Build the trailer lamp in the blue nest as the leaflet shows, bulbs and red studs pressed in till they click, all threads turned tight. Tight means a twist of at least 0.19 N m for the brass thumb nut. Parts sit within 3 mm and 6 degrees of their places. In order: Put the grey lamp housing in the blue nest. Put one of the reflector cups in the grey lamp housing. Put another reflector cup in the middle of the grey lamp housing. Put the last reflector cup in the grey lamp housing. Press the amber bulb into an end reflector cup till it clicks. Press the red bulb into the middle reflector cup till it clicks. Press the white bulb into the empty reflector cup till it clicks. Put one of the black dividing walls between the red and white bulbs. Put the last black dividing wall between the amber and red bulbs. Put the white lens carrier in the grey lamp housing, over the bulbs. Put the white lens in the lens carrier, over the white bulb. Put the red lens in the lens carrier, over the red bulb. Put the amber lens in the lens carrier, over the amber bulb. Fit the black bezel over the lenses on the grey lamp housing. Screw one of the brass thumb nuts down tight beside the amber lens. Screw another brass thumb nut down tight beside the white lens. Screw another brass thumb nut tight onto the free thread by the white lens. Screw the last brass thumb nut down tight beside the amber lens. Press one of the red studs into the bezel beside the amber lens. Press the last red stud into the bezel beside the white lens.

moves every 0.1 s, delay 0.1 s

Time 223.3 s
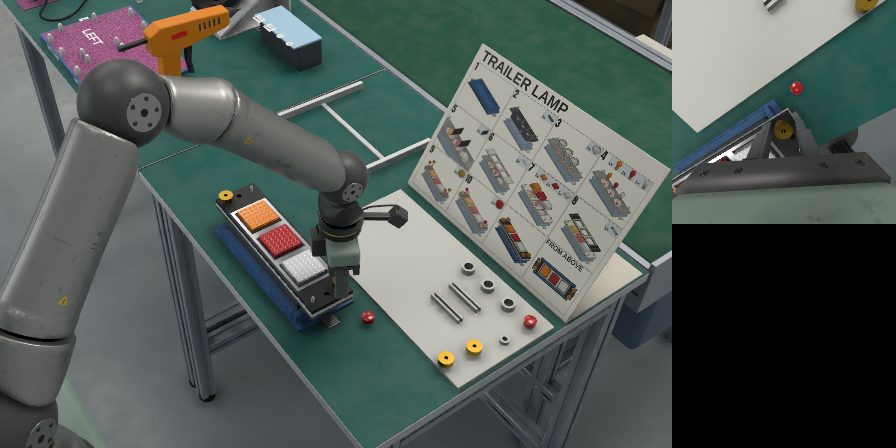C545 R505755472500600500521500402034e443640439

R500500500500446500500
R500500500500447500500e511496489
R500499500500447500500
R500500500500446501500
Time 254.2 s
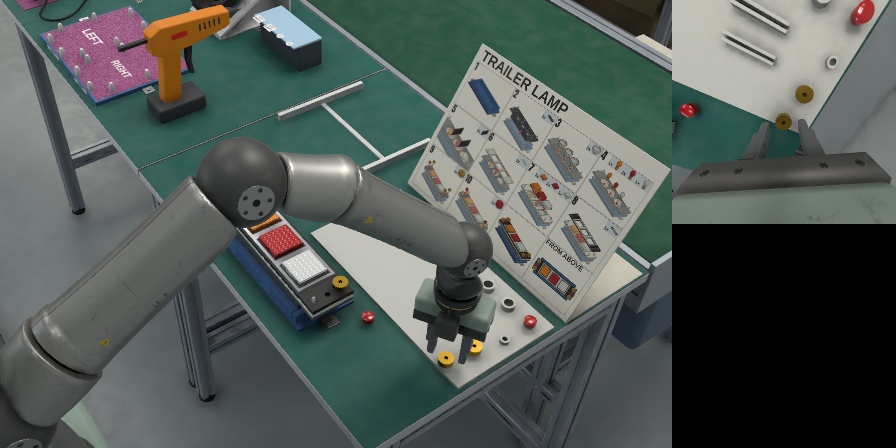C545 R547765445500600500591500458040e477654421

R500511500
R500506500
hold
hold
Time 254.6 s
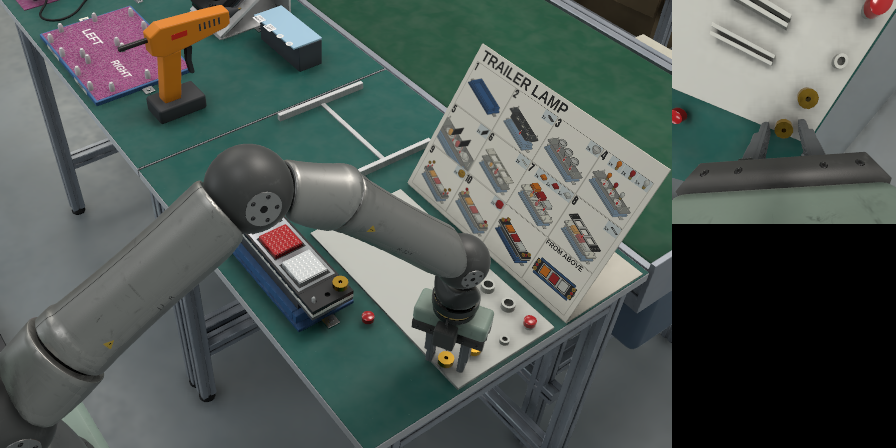C545 R547770445500600500591500458040e478656422

R500500500500500500479
hold
hold
hold
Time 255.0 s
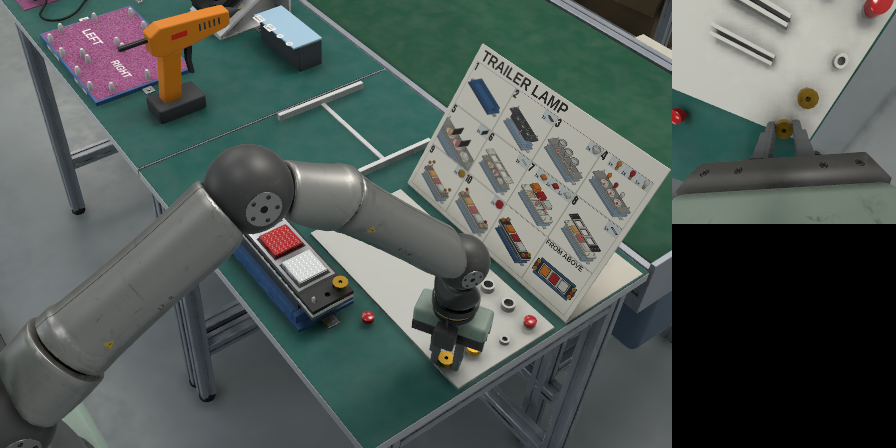C545 R547770445500600500591500458024e478656422

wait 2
R500493500
R499485500500499500500
R494477502500494500500
R488472505500486500500e486479497
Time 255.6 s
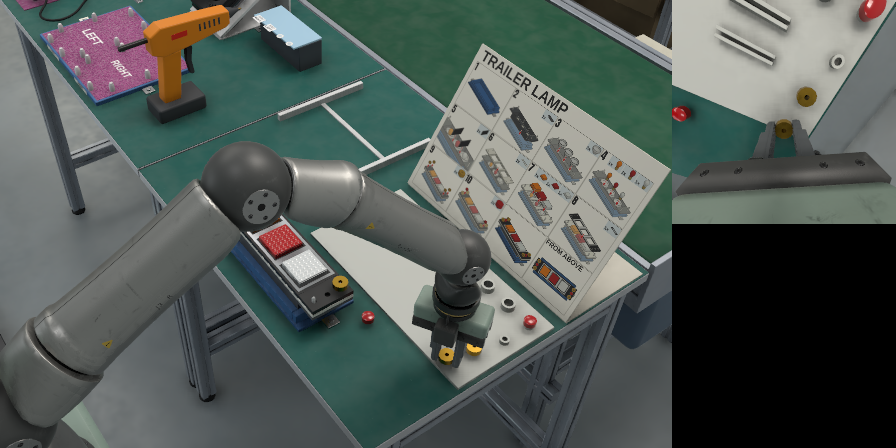C545 R547766445500600500591500458024e477654421

R481472507500476500500e483476495
R475475509500469500500e482476492
R471479510500465501500
R469482511500462501500
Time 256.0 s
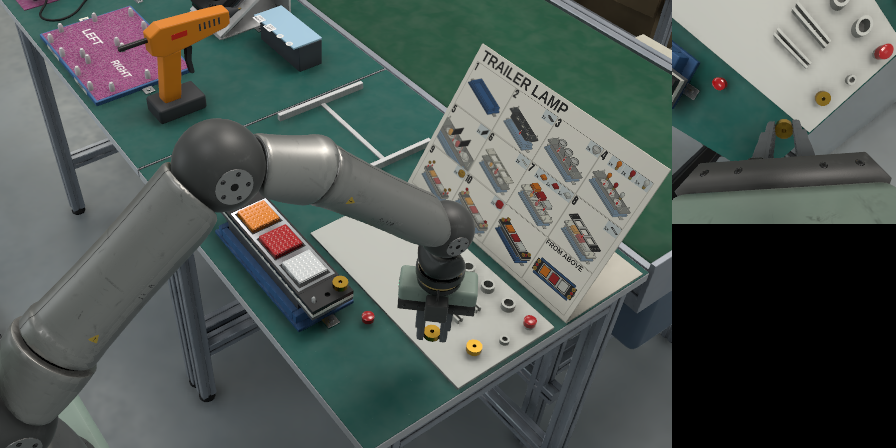C545 R539755448501600500600499491024e470644419

R469485512500461500500
R469486512500462500500
R469488512500462500500
R469490511500461500500
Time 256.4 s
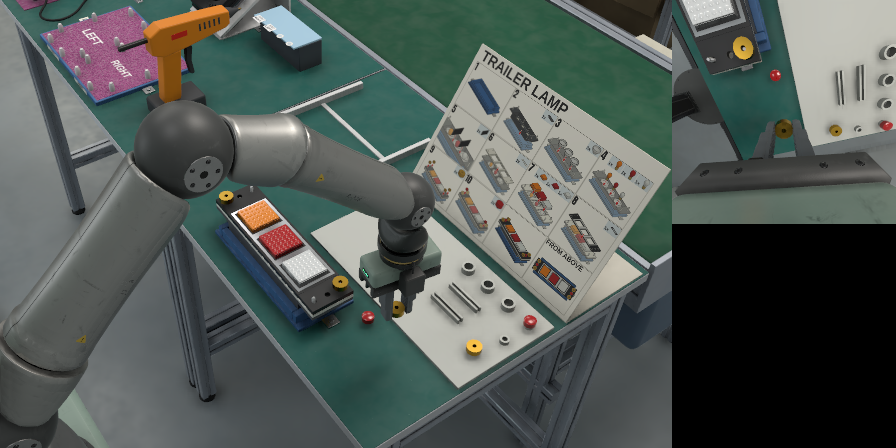C545 R523747454500600500583500555024e461634413

R469491511500461500500
R469493512500462500500
R469495512499463500500
R471496511500464500500
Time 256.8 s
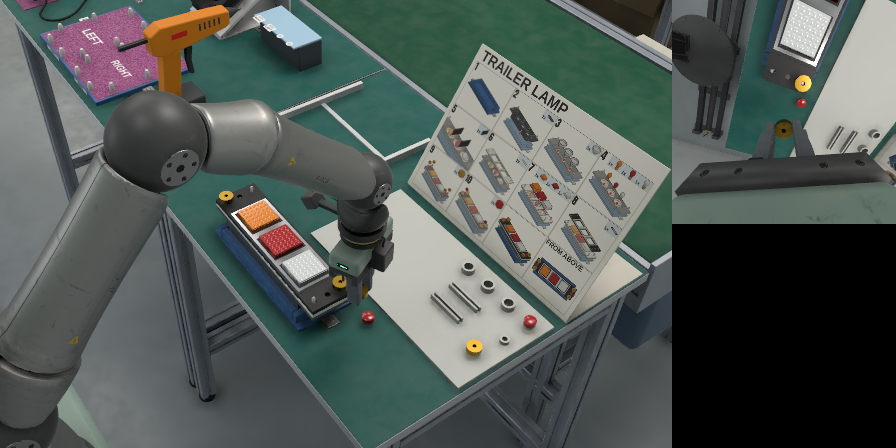C545 R511744459500600500544499590024e457630410

R475497509500468501500
R478499507500473501500
R482502507500479500500
R486503505500484500500e496498503
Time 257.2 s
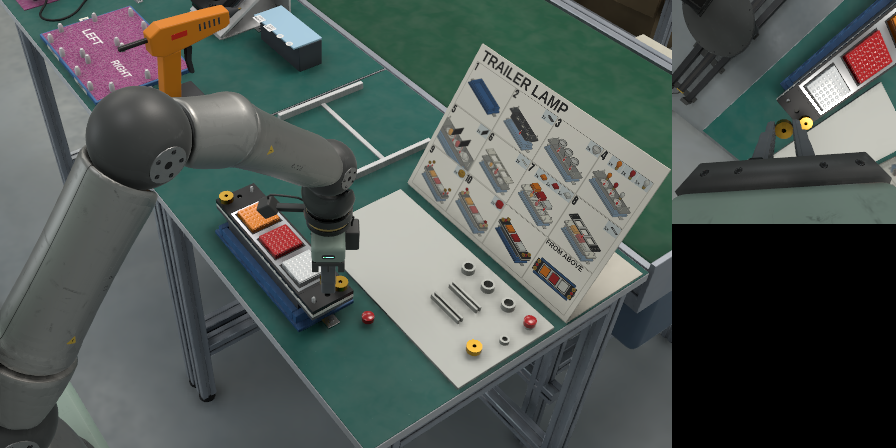C545 R499742463500600500495500600024e454627408

R491504504500489500500
R495505502500494500500
R498504500500497500500
hold
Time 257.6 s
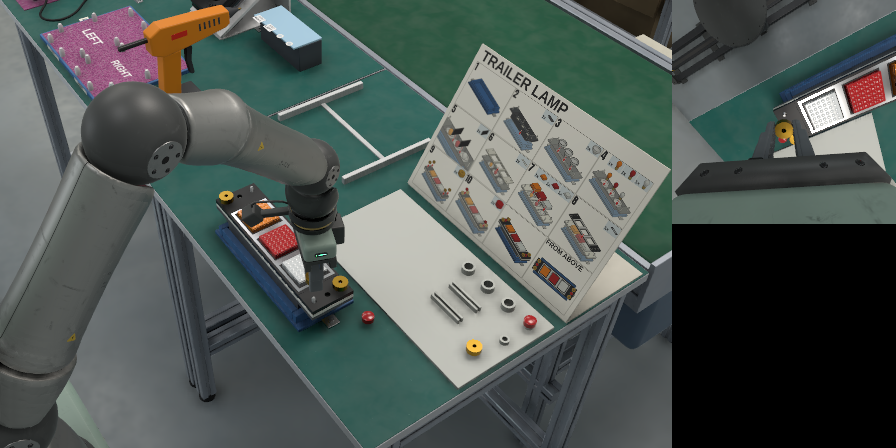C545 R495744465500600500477500597024e453627410

hold
hold
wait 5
R500511501
R501521501
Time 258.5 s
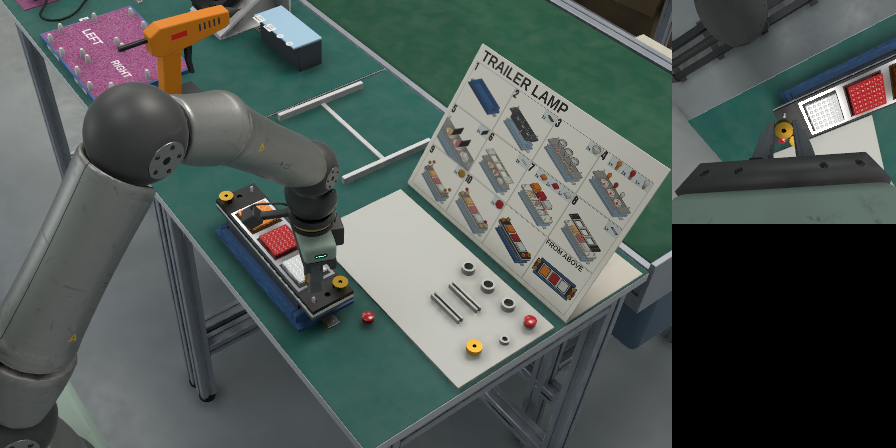C545 R495745465500600500476500597024e453627409

R501521501
R500514500
R499510500
R500508500
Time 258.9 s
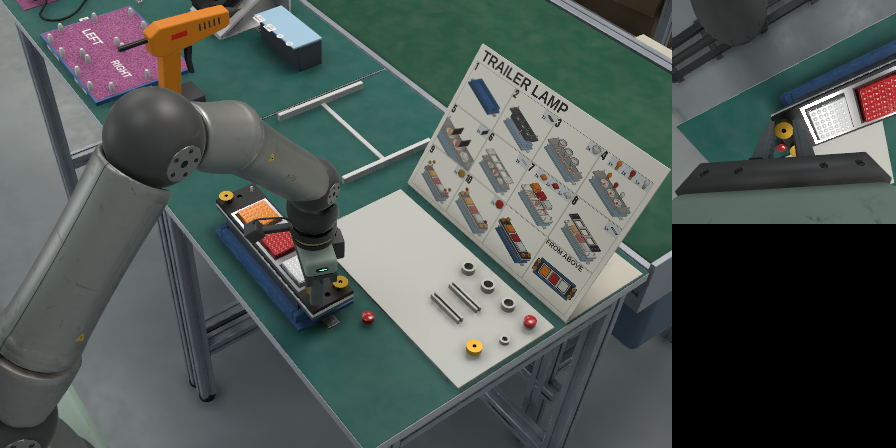C545 R495753465500600500476500597024e457631413

R500505500
hold
hold
hold
